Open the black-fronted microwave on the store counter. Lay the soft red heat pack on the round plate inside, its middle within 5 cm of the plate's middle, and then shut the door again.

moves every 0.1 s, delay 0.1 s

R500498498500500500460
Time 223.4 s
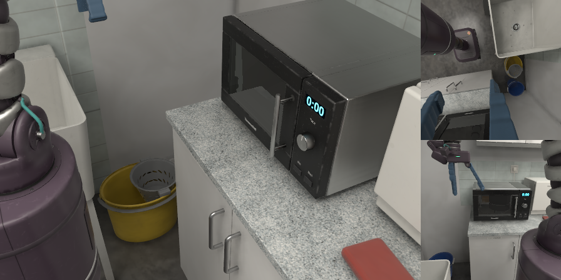C538 R425607521500600500456500590116e416507467

R504501496500500499460
R510503494501501498460
R521505489502502496460
R532508484503503494465
R539510481504504493500
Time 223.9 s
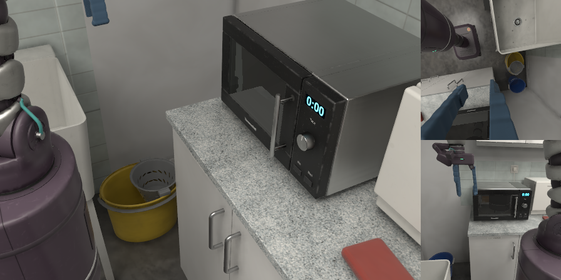C538 R432610518504600502457500590057e417507465

R544513477503504492500
R547513478504504490500
R547513477504504490500
R548512476503505490500
R548513476503505490500
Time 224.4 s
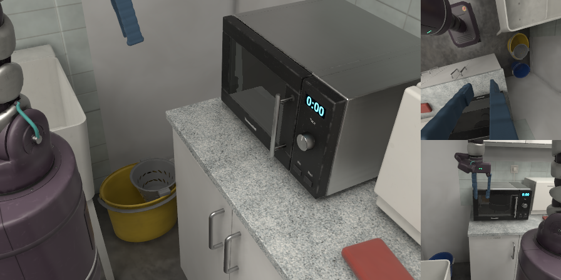C538 R456618506519598508464499593047e422508456

R548514477503505489500
R547513476503504489500
R547513475502504490500
R547513475502505490500
R547513476503505489500
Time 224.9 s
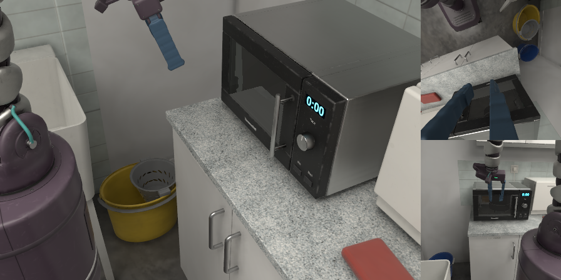C538 R483627494535593511472500596047e427512453

R547513475503504489500
R547513475502504489500
R547513474502505490500
R546514473502505490500
R546513474502504489500
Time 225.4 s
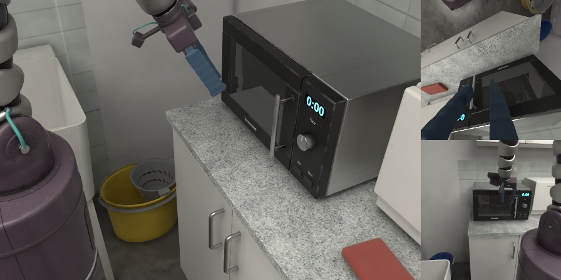C538 R508636480550586511480500598047e435521455

R544511476502504489500
R540510477501504490500
R532509481501503492500
R522506487501502494500
R511502492
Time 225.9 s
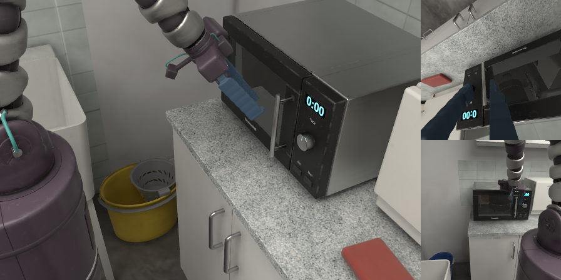C538 R530643469563577509485500599047e446534461

R504499497500501497500
hold
hold
hold
hold
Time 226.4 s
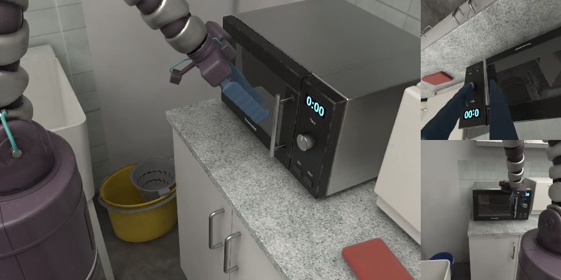C538 R532643468565575509486500599047e445536463

hold
R499497499
hold
R499498499
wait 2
R503502499
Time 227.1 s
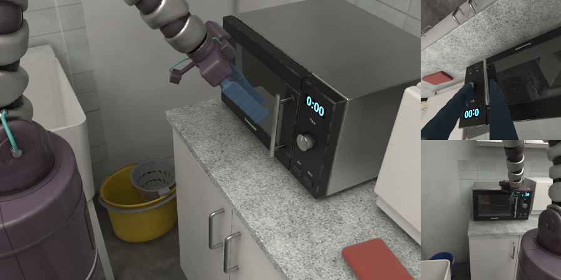C538 R531643468565575509486500599047e445536463

R508506498
R513510498
R516513497
R517512496
R515509495501499500500
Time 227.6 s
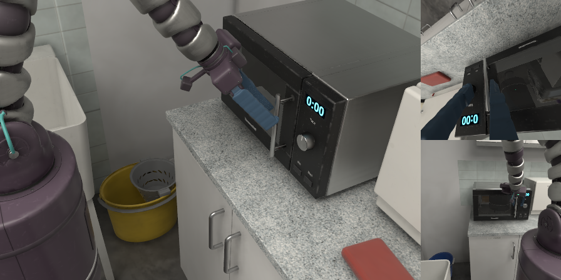C538 R539649468565576508486501599047e454542465

R512505496
R510503496
R505501498
hold
hold
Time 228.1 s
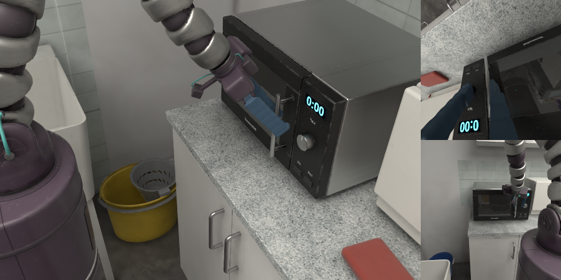C538 R543651467565576510485500599047e459543463

hold
R501499498500501500460
R501498498500501500460
R500498498500500500460
R500498498501499500471
hold
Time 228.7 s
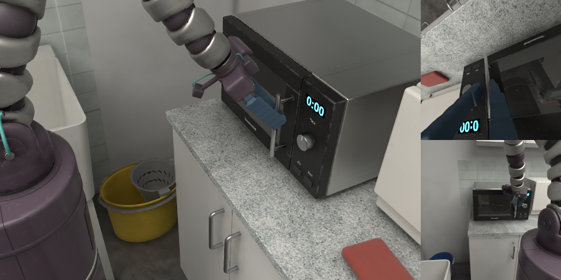C538 R544651467565576509486500599012e459543464

hold
R499498497500501499500
R496498495500503499500
R492498492500505500500
R486498489500509500500
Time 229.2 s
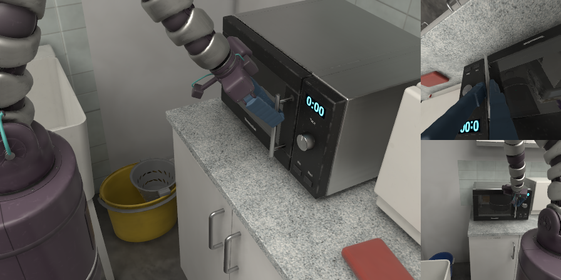C538 R543651467565576509486500599012e458544464

R479498487500512501500
R471498486500515501500
R464498485500518501500
R461498486500519502500
R458498487500519502500
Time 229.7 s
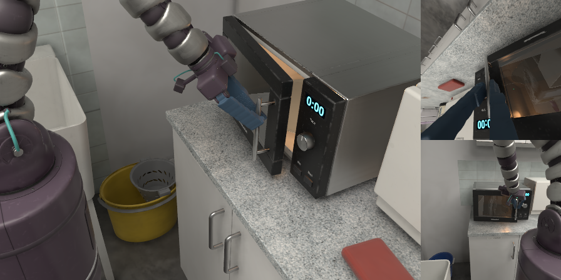C538 R528651462565576491514500599012e437547474

R455498489500519502500
R453498491500518501500
R449498495501519502500
R447497498501519502500
R446497502501517502500
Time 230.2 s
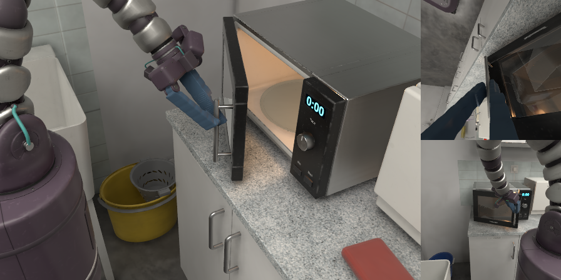C538 R503652461556577469548500588012e413551481

R446498506501515502500
R446498511501514502500e476495504
R448498514501513502500e483491505
R451498518501511502500e488489507
R452498522502510502500e490492508
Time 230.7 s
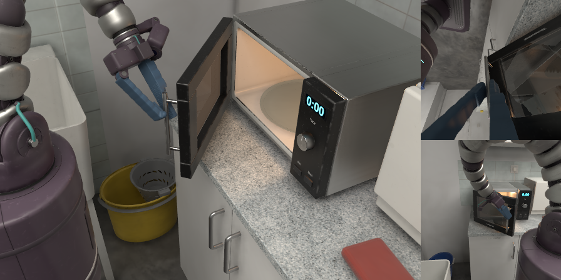C538 R474652469546576454571500571012e399552485

R454498526502508502500e492494508
R457498529502506502500
R459498533502505502500
R462498535502504501500
R467499536
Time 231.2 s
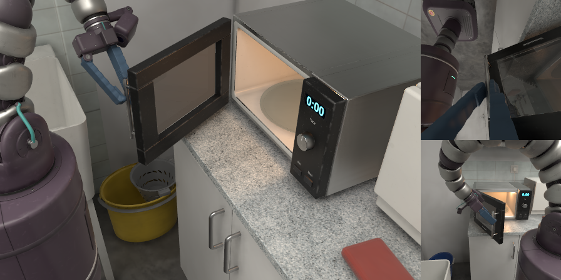C538 R450651486540575447580500560012e395554492

R473499534503501502500e510497519
R481500526
R488500518
R494500508
R499500502501499501500
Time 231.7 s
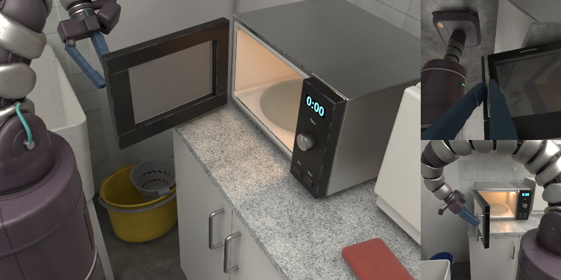C538 R439651501538576447581500558012e399554499

hold
hold
R500499499500500500540
R501500499500500500540
R501499498500500500540
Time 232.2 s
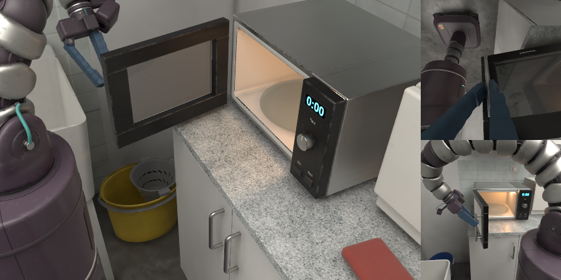C538 R439651501538576448581500559017e399554499

R500498498500500500540
R499498499500499500540
R499498499500499500540
R499498498501500500528
hold
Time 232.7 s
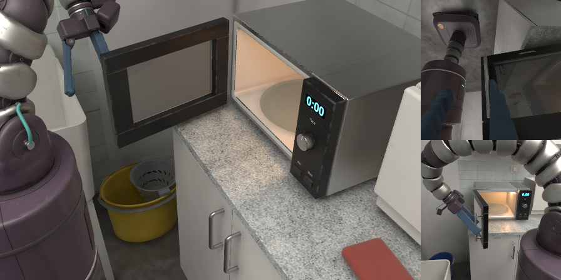C538 R439651501538576448580500559108e399554499

R500498499
R501498500
R502498500
R502499500
R501498501
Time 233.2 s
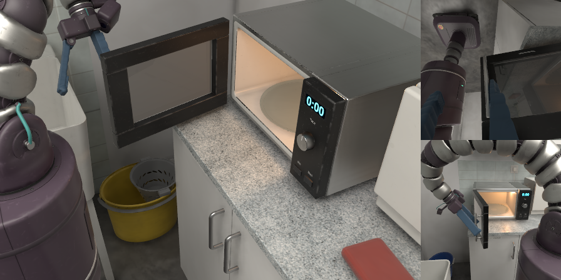C538 R439651502538577448581500559116e399554499

R497494504
R493488509
R487481517e504494512
R483473523e502487517
R489464521501499501500e500476512
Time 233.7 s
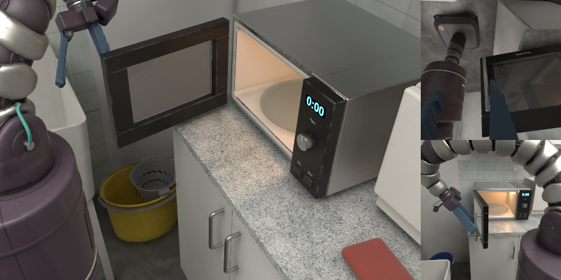C538 R435645508538577449580500559116e401550503

R500455514501497501500e500469501
R513452499501497501500
R523454487501498500500
R530459478
R533463474498499499500
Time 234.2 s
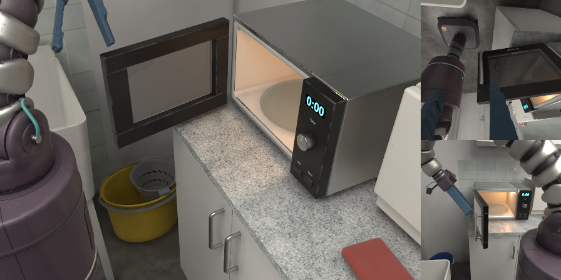C538 R441622510538579453578499563116e403532495

R535471471497500498500
R538478467497501497500
R540487464496501497500
R540494464496501497500
R541500463497501497500
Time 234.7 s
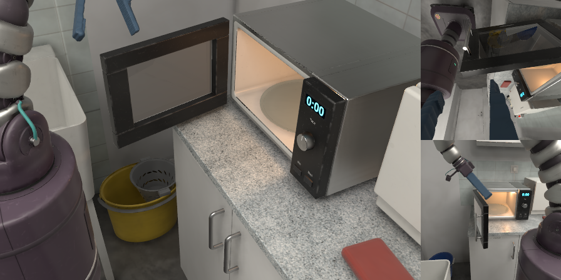C538 R459611495539577450578500562116e409524487

R540503463497501498500
R541506462498501498500
R540507463498501498500
R539508464499501497500
R539510463
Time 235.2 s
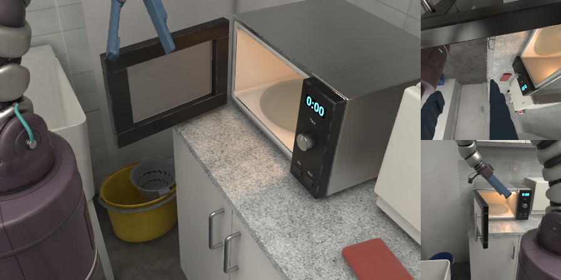C538 R481614476540574446580501560116e420524481

R539512462500500498500
R540512464500500497500
R539512463501499497500
R539512464
R538513464502498497500
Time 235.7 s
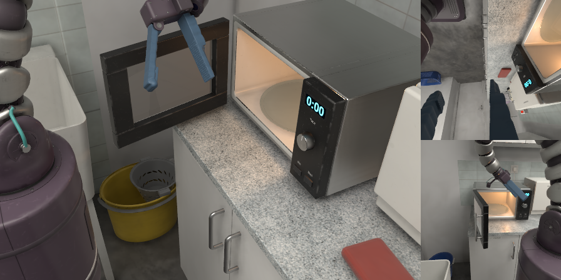C538 R505622455542572445581498559116e436527474

R539514464503498497500
R538513464503498497500
R538513463503498497500
R538514464504497497500
R538515465504497498500
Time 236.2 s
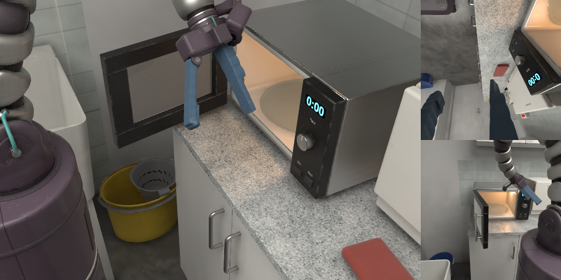C538 R527630435546573449580492560116e452531466

R537515465504497498500
R538516465505497498500
R537517465505497497500
R537518465505497498500
R537519467505497498500
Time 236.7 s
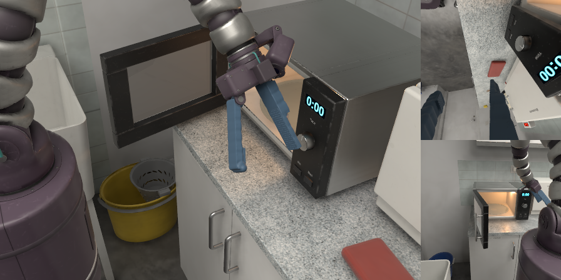C538 R548640417549576456577486562116e473537453

R538519468505497497500
R539521470505497497500
R539523473505497498500
R540525476505497497500
R540527480504497496500
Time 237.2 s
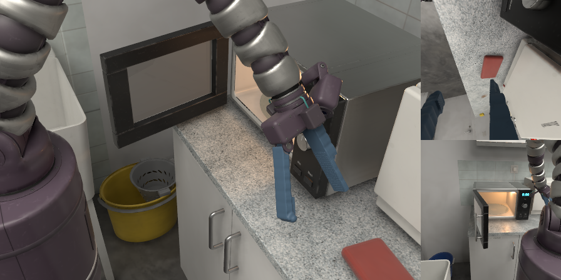C538 R568650402550578463575481563116e490544439

R541528485503498496500
R540530488502499496500
R539528493502499495500
R533525498502500495500
R525518500501500495500
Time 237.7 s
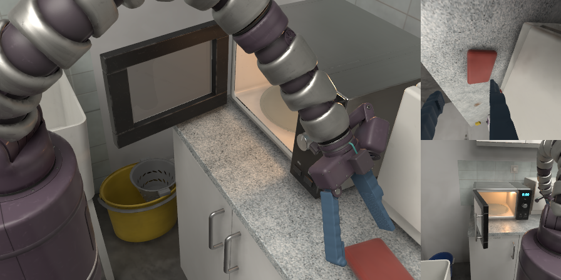C538 R592668393553578467574476562116e511564423

R517511502
R507504501
R501500500
hold
R499499500
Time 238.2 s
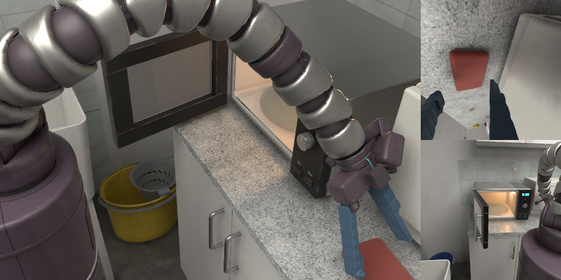C538 R598673393555577467574473562116e513570422

R499499500500500499500
hold
R500502501
R504508502
R507514502501499499500
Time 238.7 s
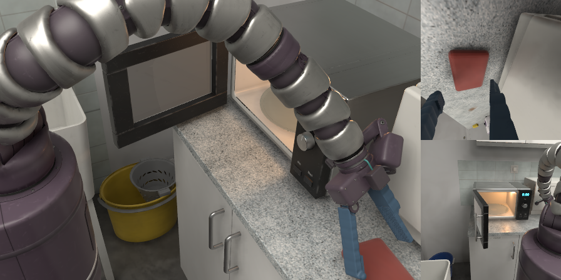C538 R599674393556576467573473562116e514573421

R508517501
R507518501
R503521500
R500518499e502519492
R497509498499500499500
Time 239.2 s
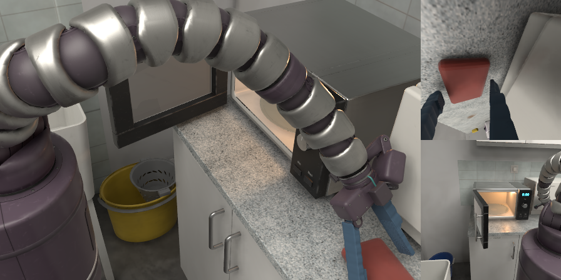C538 R603685393556576468573472562116e516584416

R493504497496500500500
R490505495495501501500
R487505492494502501500
R486504492494502501500
R487503492494503502500
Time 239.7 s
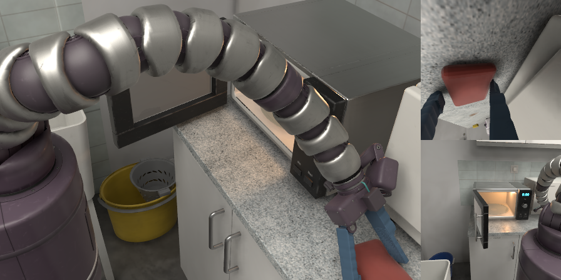C538 R599688391554574460574479564116e515587419

R490503494495502502500
R493503496
hold
hold
R497502498499501501500
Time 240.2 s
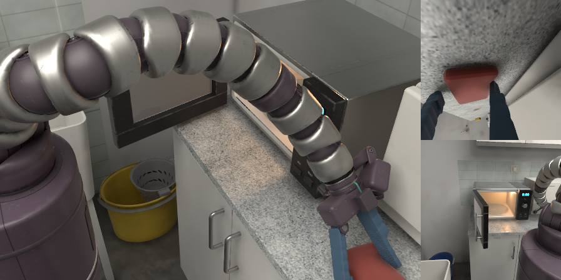C538 R596689389553573456576484563116e514588420

hold
hold
R497501497500500500460
R496502497500500500460
R495502496500501501460
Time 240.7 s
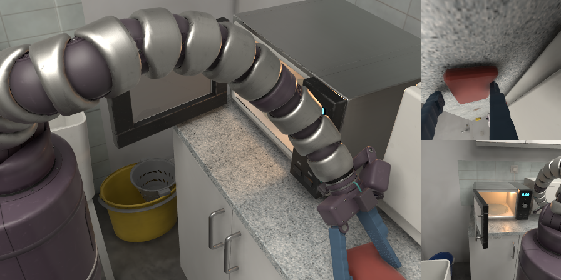C538 R596689389553572456576483563108e514588421

R496502497500501501465
R498502498500500500500
R499501499
R499497500
R499491500
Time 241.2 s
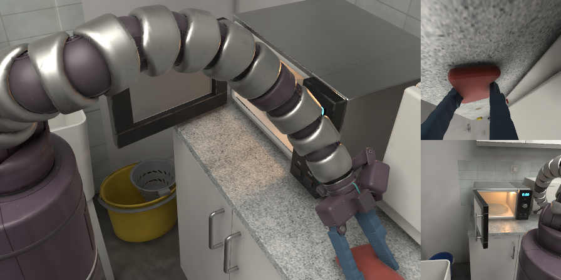C538 R594689388551573455577485562073e514588421

R498482500
R497474501500499500500
R494470502500498500505
R491471501
R493477503500499501500
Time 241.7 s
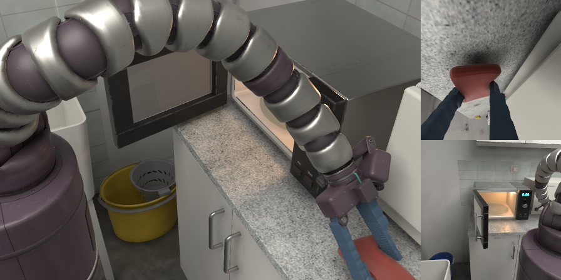C538 R593678388554573457575483564070e510576426

R494484502
R496492502
hold
hold
hold
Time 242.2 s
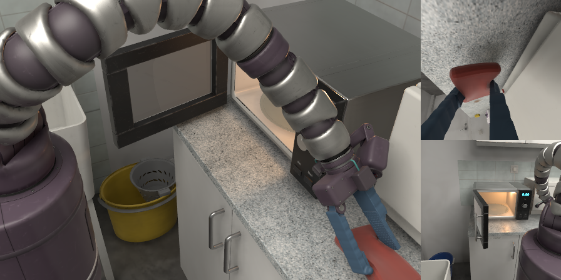C538 R591674388553574457575484565069e510572427

R491496503500497500500
R482495507501495501500
R470494512502493502500
R462495520502490503500
R457495528501490504500
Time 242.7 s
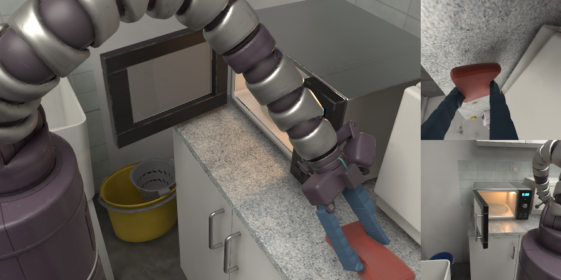C538 R582673393557574466567481571069e498569435

R456496535500491504500
R459497540498492503500
R460498543498493503500
R462499545498493502500
R464498546498493502500
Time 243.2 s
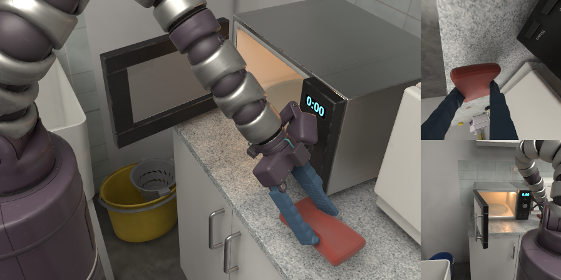C538 R561670412562575476554482582069e475571458

R466498546498493501500
R467499546498494501500e467494529
R467499545498493501500
R467499547498493501500
R468498546498492501500
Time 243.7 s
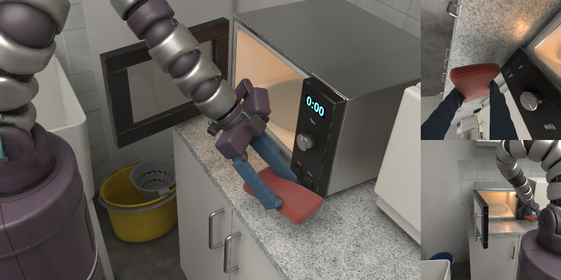C538 R546670435566573483542483589069e457572471

R469497547498491500500
R471497548498490500500
R473497550498489500500
R478496552499486499500
R484495552499483498500
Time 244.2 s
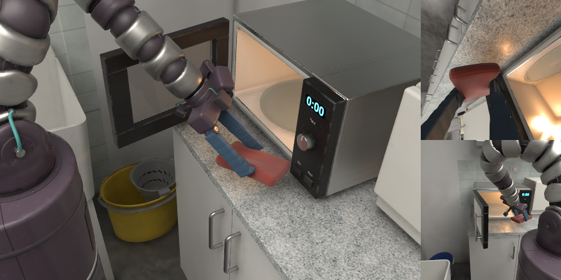C538 R531669461569572493525485596069e435573482

R493495548499482497500
R501494545500482496500
R508493540501482495500
R513493535501482494500e516502501
R516494531501482495500e525498500
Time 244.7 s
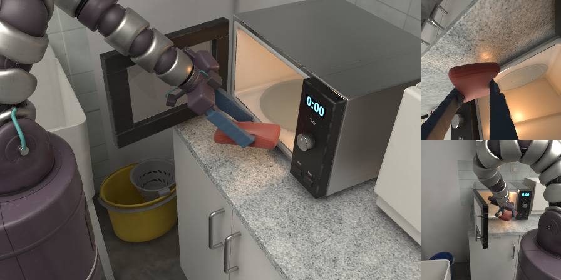C538 R529667490572567517489487598069e428577484

R517494525501485495500e526501498
R514494518501488496500e519503498
R512496510500493497500e516501498
R507497504501497498500
hold
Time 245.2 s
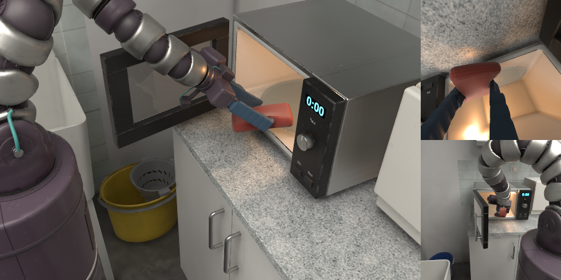C538 R536665501571562533468487594069e437577483

hold
hold
R504498503500497499500
R509498508500494499500
R516498515501491498500
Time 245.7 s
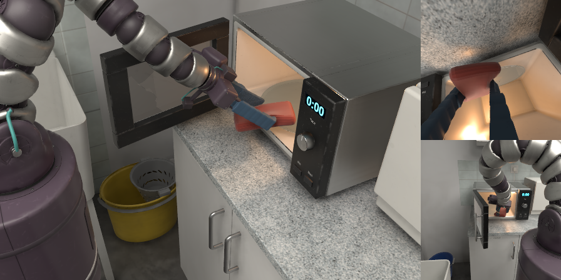C538 R538665503571561536464487593069e440578482

R522497521502487496500
R527498527503484495500e560491488
R531499531503483494500
R537500531503483495500e577496476
R536503531504484496500
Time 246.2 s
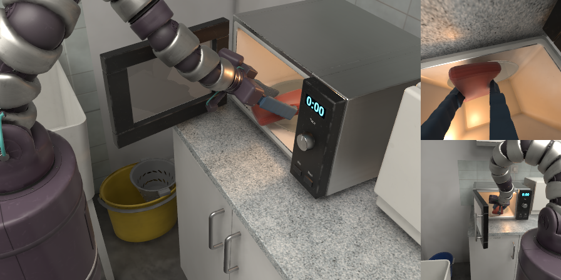C538 R552667518564556553442490581069e469577475

R534505525504489497500
R525507518503493498500
R519506512
R515508507
R512506506500500499500
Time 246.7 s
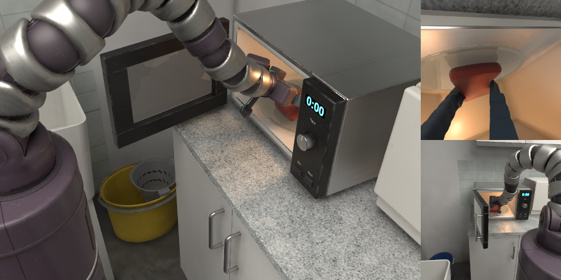C538 R568672529558552563432489572069e490584466

R510505505
R506504503
hold
hold
R499502499500500500540
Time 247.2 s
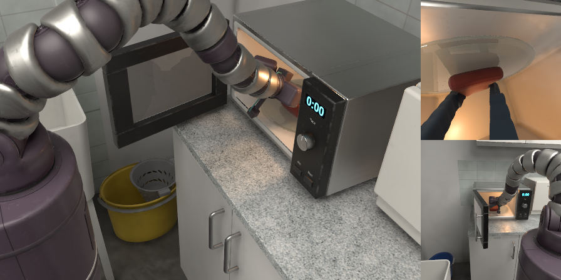C538 R571673532558551563431489572069e494586465

R498502501500500500540
R497501503500500499540
R495501504500500499530
R495500505
R494498505
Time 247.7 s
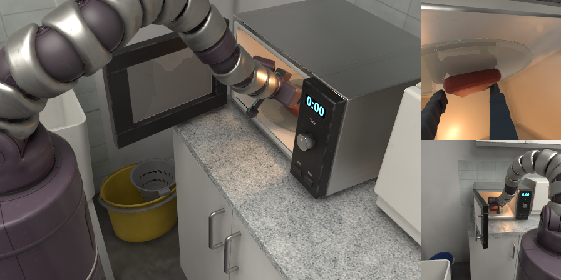C538 R570674533558551563431489572112e493587466

R491494500
R486489493
R477486485
R469484481
R462486476499501501500
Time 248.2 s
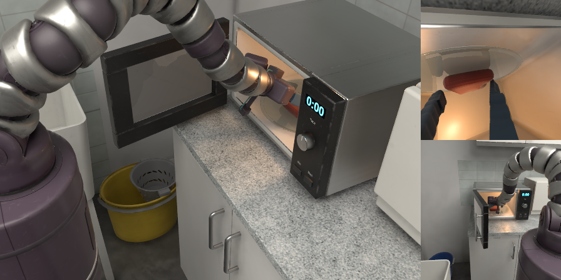C538 R563671531558551564431489572113e485583469

R459489473498503501500
R460482473496506503500
R463473475493509505500
R465466479492512506500e455447509
R468463482492513506500
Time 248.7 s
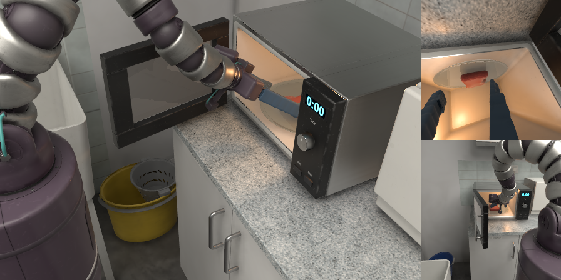C538 R541659516561557555438490578113e454565478

R467460486492514507500
R468460487492514507500
R466459489493515506500
R465460491493516506500
R462461493494517506500
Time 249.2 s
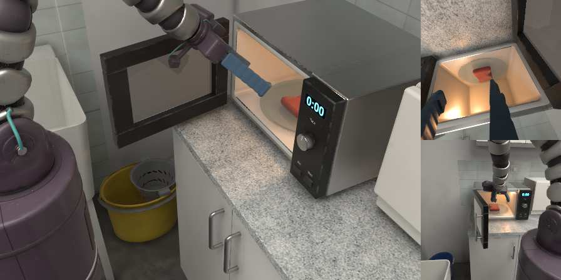C538 R523638510565569532461494592113e432537473

R461462497495517505500
R459465500496518504500
R457468500496518503500
R456471502497518502500
R455474503498519502500
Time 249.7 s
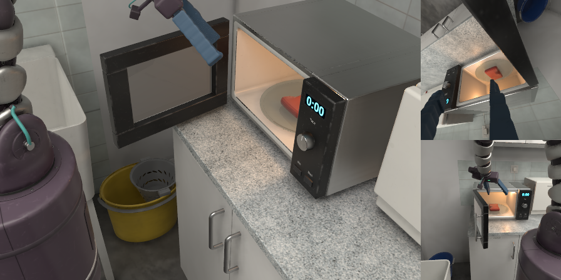C538 R501619509565575506493498600113e409527473

R453481504498519502500
R453486505499519502500
R453493506500519502500
R453499506500519502500
R453507506500518503500
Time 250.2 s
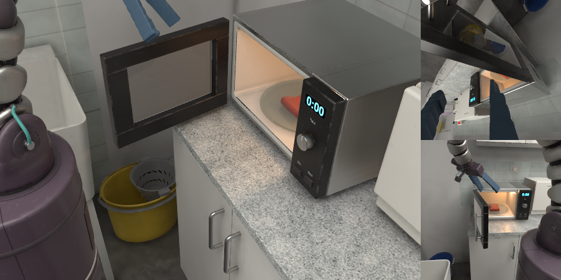C538 R475612513562577483527499596113e397530481

R454513506500518503500
R454517505500519502500
R456522504500519502500
R458526502500519502500e514518531
R459531500499520502500e512516534
